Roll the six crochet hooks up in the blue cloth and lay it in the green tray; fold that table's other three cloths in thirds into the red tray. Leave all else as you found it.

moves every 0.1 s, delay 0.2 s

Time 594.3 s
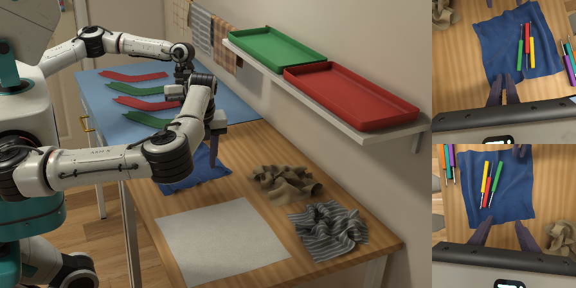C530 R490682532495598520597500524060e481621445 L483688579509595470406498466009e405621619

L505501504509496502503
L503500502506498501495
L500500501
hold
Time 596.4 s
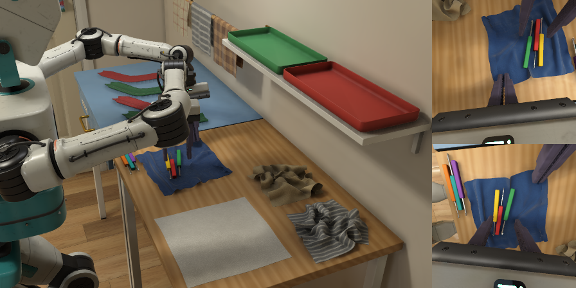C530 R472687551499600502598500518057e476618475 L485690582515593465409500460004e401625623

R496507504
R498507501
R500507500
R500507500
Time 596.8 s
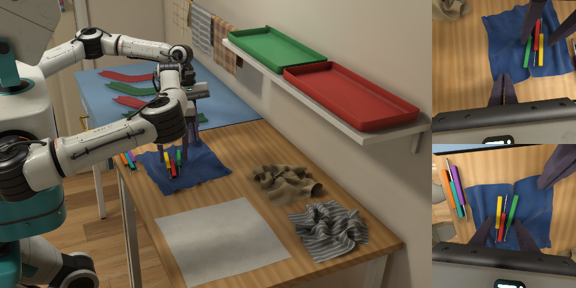C530 R470690553500600500598500518057e475619478 L485690582515593466409500460004e401625623

R500506500
R500504500
R500502500
hold
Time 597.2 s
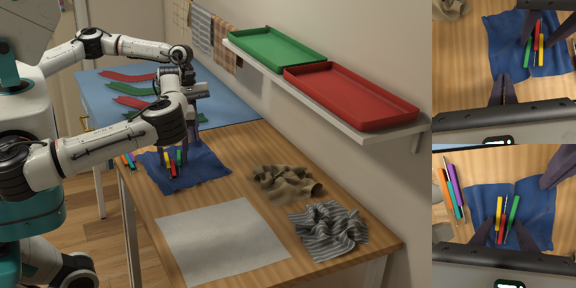C530 R470693553500600500598500518057e476620478 L485690582515593466409500460004e401625623

R500500500500500500497
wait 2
R499500500500500500493
R498500500500500500492
R498500500
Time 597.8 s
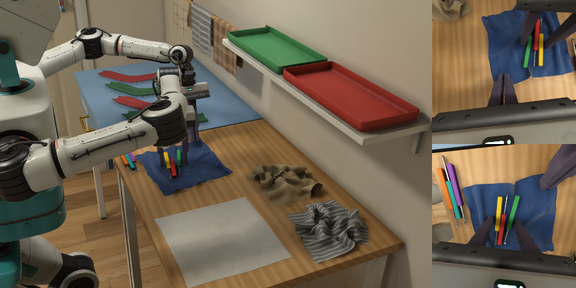C530 R470693553500600500598500518049e476620478 L485690582515593466409500460004e401625623

R498500500500500500496
Re499496500
R499500500
R498500499
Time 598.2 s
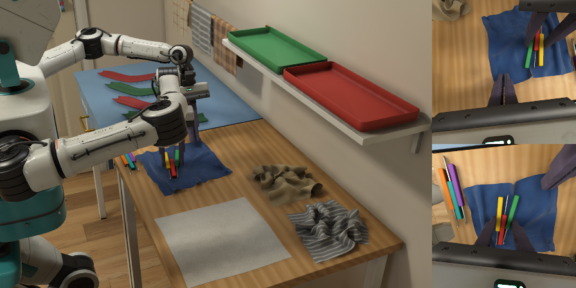C530 R469693553500600500598500518041e475619478 L485690582515593466409500460004e401625623

hold
hold
R500500500500500500495
hold
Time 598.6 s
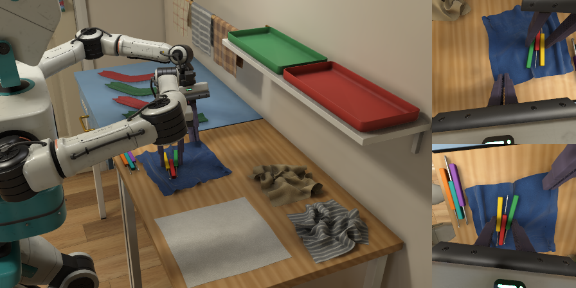C530 R469693553500600500598500518041e475619478 L485690582515593466409500460004e401625623

R499500500
hold
hold
R500500500500500500497
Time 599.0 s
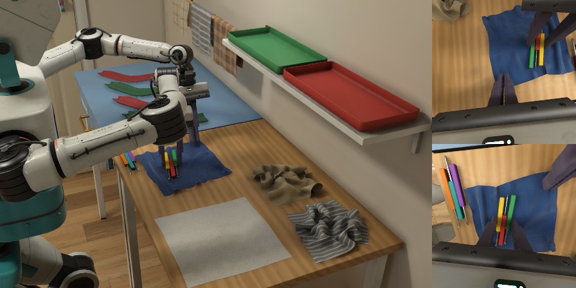C530 R469693553500600500598500518036e475619478 L485690582515593466409500460004e401625623

hold
R500500500500500500495
hold
R500500500500500500493
hold
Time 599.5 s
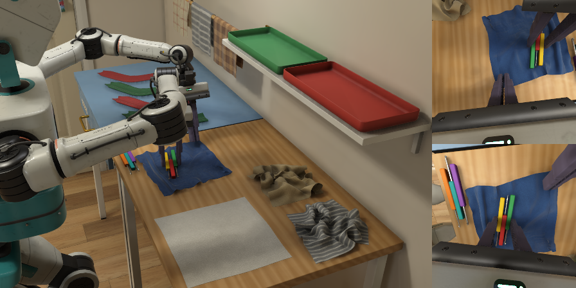C530 R469693553500600500598500518033e475619478 L485690582515593466409500460004e401625623

hold
hold
R500500500500500500504
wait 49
L500503499
L500505499
L500506500
L500505500
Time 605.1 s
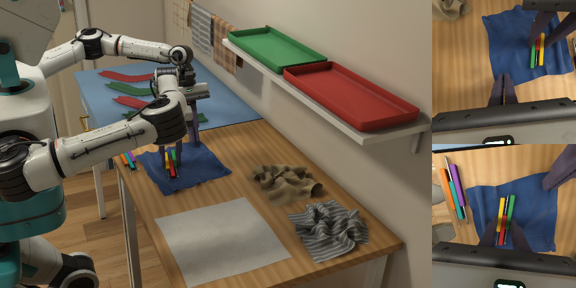C530 R469693553500600500598500518033e475619478 L485691582515593466409500460004e401625623

L500504500
hold
hold
hold
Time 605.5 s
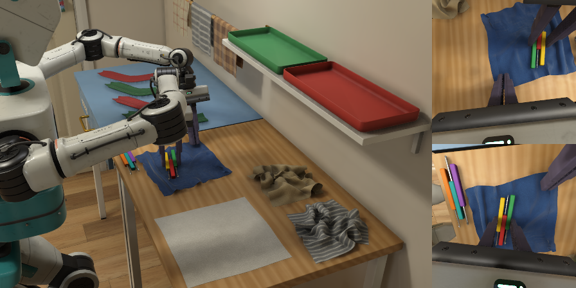C530 R469693553500600500598500518033e475619478 L485693582515593466409500460004e401626623

hold
L500501500
hold
L500501500
L500502501
L501502501
L503502502
L503502502
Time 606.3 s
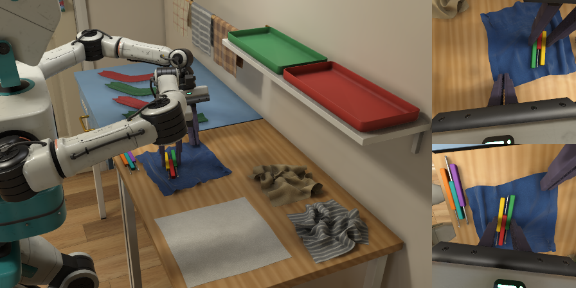C530 R469693553500600500598500518033e475619478 L485693582515593465409500460004e401626623

L503502502
L503503502
L503503502
L503503502
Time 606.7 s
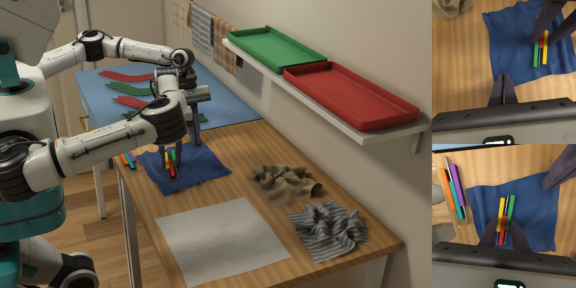C530 R469693553500600500598500518033e475619478 L486693583515593465409500460004e402627622

L503503502
L503503503
hold
L501503501
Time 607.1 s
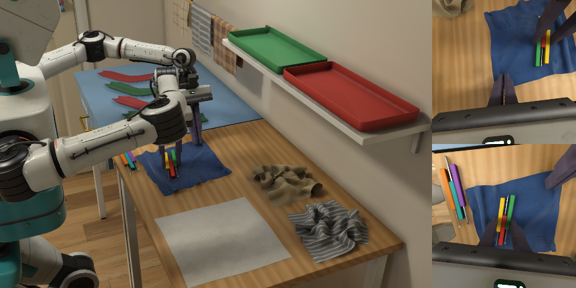C530 R469693553500600500598500518033e475619478 L487693584515593465409500460004e403627621

hold
R500500500
hold
L500501501500500500504
L499498503499500500500
L498493504498500499505
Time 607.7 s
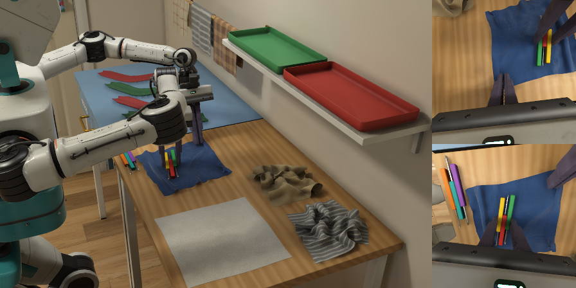C530 R469693553500600500598500518033e475619478 L488693584515593465409500460004e403627621

L497488505497500499500
R500499500 L497486505497500499500
R500497500 L497487506497500499500
R500495500 L493489505498500499507
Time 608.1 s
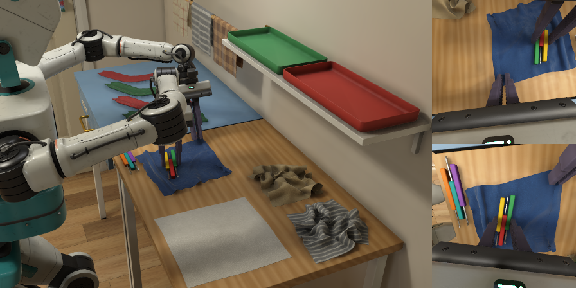C530 R469693553500600500598500518033e475619478 L486689587517591462409500459008e401627623

R501494500 L486492503
R501494500 L480493503500500500505
R501495501 L476493502
R502497501500499500500 L473494501500500500505
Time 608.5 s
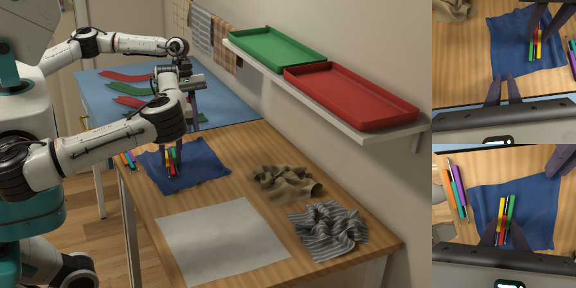C530 R469690553500600500598500518033e475618478 L481685588518590461409500459020e394625627

R504499501500496500500 L470494501
R506500501500495500500 L469494500499501501504
R507500502500495500500 L469495499
R509500503500495500500 L470496498500500501505e475495508
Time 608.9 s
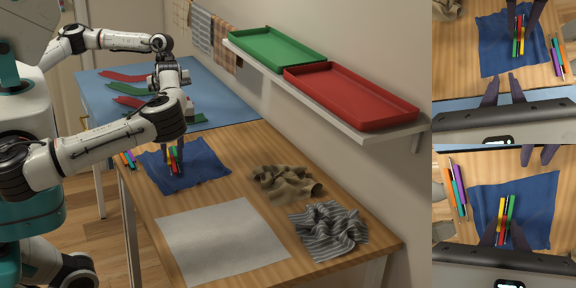C530 R471690553500600500597500523033e475618478 L468682588518590460409500459029e383625633

R509501503500495500500 L471497496
R509501502500495500500 L474498493501500501500
R509501502500494500500 L476500489504500502500
R509500503500494500500 L478501484506500503505
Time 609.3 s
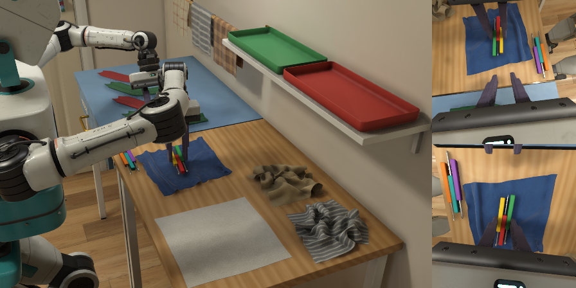C530 R474690554500600500595500531033e475619479 L455680586518590461409500459034e372624636

R509500503500495500500 L478503480506500504500
R508500502500495500500 L479504479506500504500
R506500502500495500500 L480504479507500503500
R504500501500496500500 L480503480507500503505
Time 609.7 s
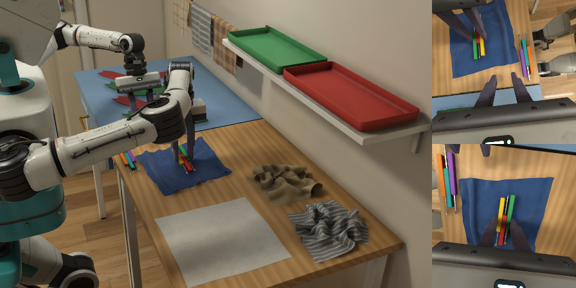C530 R478690556499600500592501539033e474620481 L446681578514594470409500459039e371621636

L482503481506500503500
R500500500 L485503483506500503500e513488494
L487502486506500504500
L491501491505500503500
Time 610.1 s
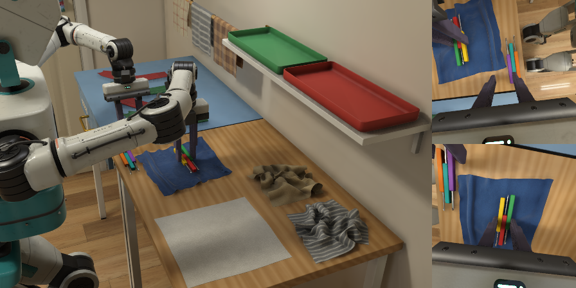C530 R479690556499600500591501542033e474620481 L438683570510598480409501458044e376617634

L496501496
L499500499500500500503
hold
hold
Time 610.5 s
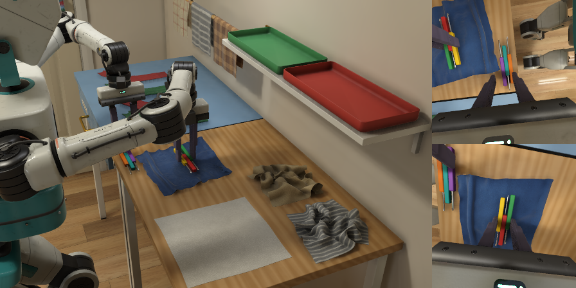C530 R479690556499600500591501542033e474620481 L435683567507599485409500458044e379615632

hold
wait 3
R500501500
R500502500501500499500 L500501499500500500497
R500504499
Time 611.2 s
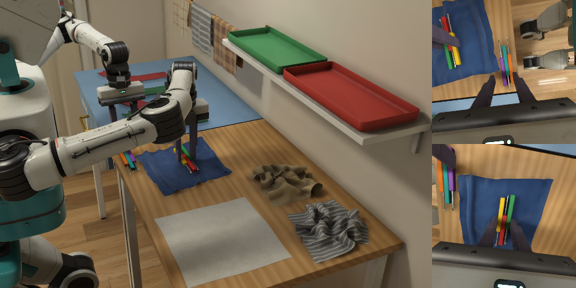C530 R479690556499600500591501542033e474620481 L435683567507599485409500458047e379615632

R500504499 L500501499501500500500
R501504499 L499501498
R501504499 L499501498501500501500
R501503499
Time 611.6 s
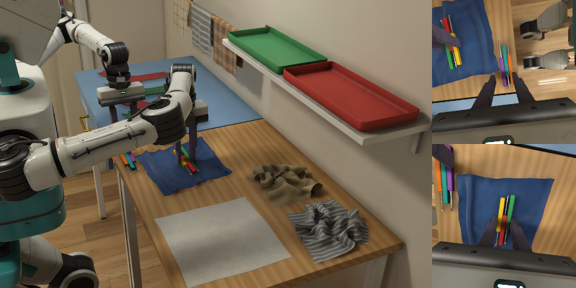C530 R479692556500600501591500542033e475621480 L435684567507599485409500458044e380615632

R500503499500500500510 L500501498
L499501498
R500500500500500500509 L499502498501500500500
L500502498
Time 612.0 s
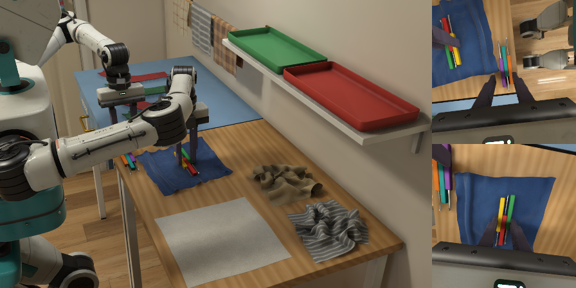C530 R479693555500600501591500542033e475621480 L435684566506599486409500458044e381614631

L500501498500500500497
R500497500 L499501498500500500497
R500493500 L499502498501500500497
R500490499 L500502497502500501500
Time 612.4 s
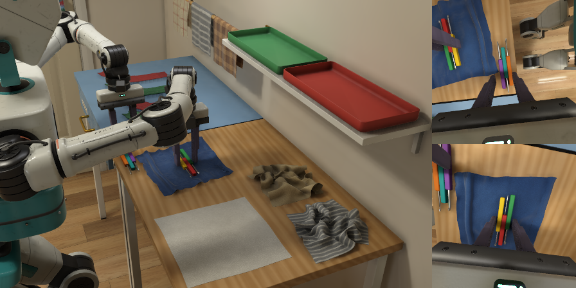C530 R479693555500600500591500542042e475621480 L435685565506599487409500458044e382614631

R500489499 L500502497502500501500
R500489500 L501503497502500501500
R502490500 L501504497503500501500
R507493497500499500500 L501504496503500502500
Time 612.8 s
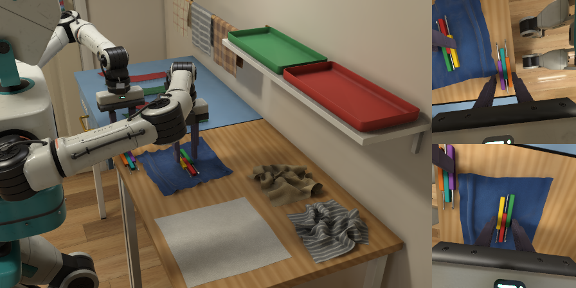C530 R480689555500600501591500542042e475619479 L435686564505599489409500458041e385613629

R514496494500499500497 L501504496503500501500
R520497492500499500500 L501504496503500501500
R523498491500498500500 L501504496503500501500
R525498491500498499500 L501504496502500501500
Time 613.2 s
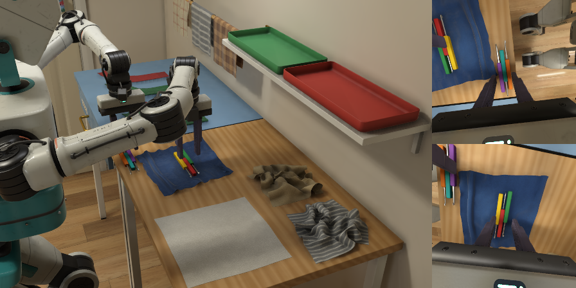C530 R484686553500600501590500543042e475618478 L435688562503600494409500458041e391612627

R526498490500498499497 L500504497502500501497
R525498491 L500504498503500501500
R523499492500499500500 L501504498503500501497
R519501494500498500500 L501504499
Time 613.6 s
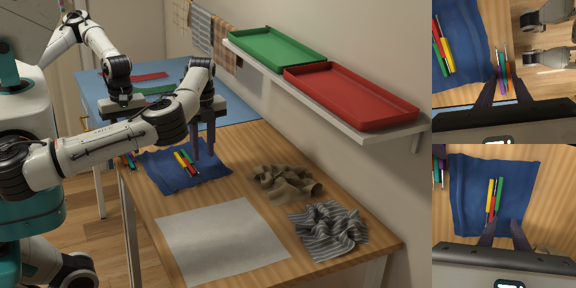C530 R495685549500600501589499546036e476619476 L435689561501600498409500458041e395612624

R516503496 L500504499
R514505497 L500505500
R514506497499499499500 L500505500
R513506497 L500504500
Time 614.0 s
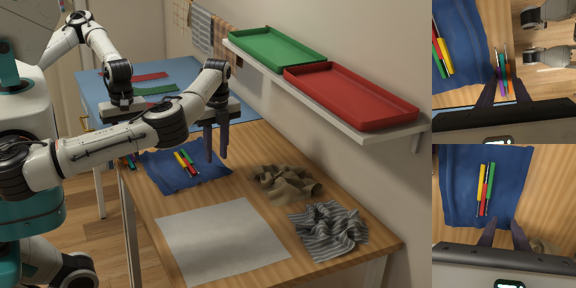C530 R503685547500600501588500547036e476621476 L436691560501600500409501458038e396612623

R511506498500499500497 L500506500
R510506498500499500497 L500507500
R508505499500499500500 L500507500
R504502499 L500501500500500500500
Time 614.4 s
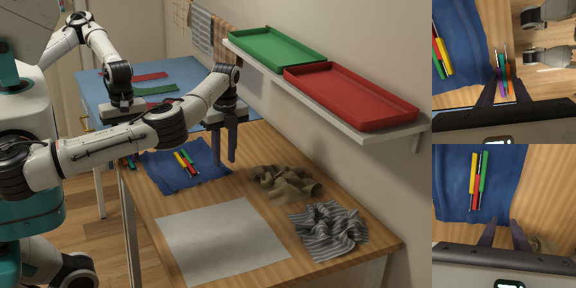C530 R509688546500600500587500549036e476623478 L436693560500600500409500458038e397613623

hold
hold
hold
hold
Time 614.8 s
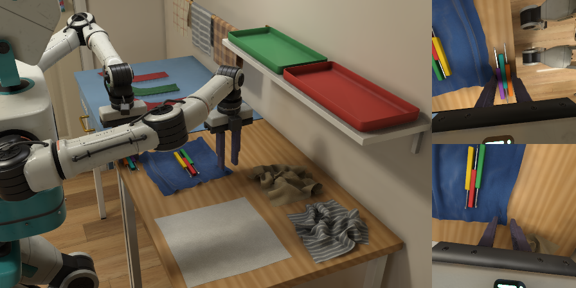C530 R510689545500600500587500549033e476623478 L436694560500600500409500458038e397613623

hold
R500501500 L500500500500500500495
R500503500 L500500500500500500489
R500505500500499500500
R501506500
R500506499
R500506499
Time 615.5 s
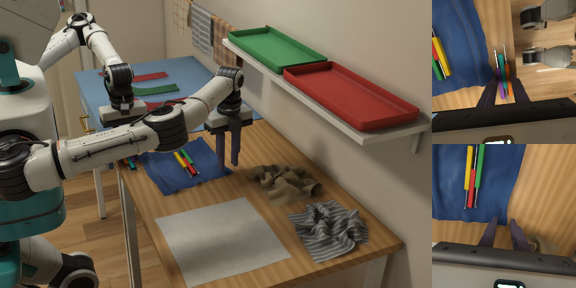C530 R510690546500600500587500550033e476624478 L436694560500600500409500458033e397613623

R500506500 L500500500500500500504
R500505500
hold
hold
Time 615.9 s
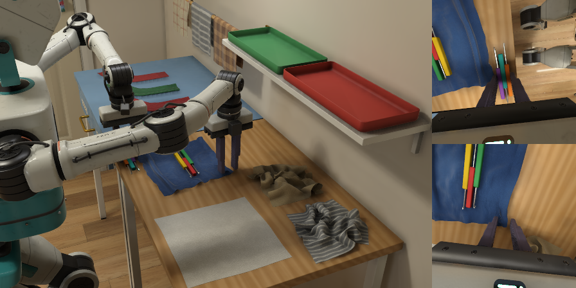C530 R510693545500600500587500550033e476625478 L436694560500600500409500458033e397613623

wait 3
R500501500
R500502500
R500503500
R500503500
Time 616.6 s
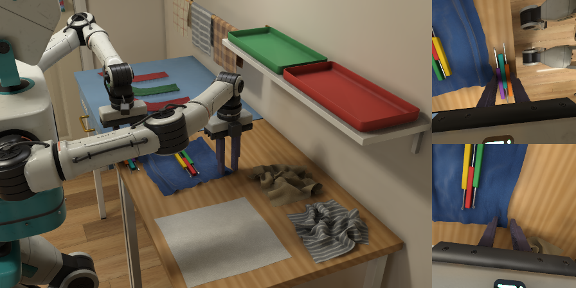C530 R510694545500600500587500550033e476625478 L436694560500600500409500458033e397613623

R500504500
R500505500
R500505500500500500497
R499504499
R498504499500500500494
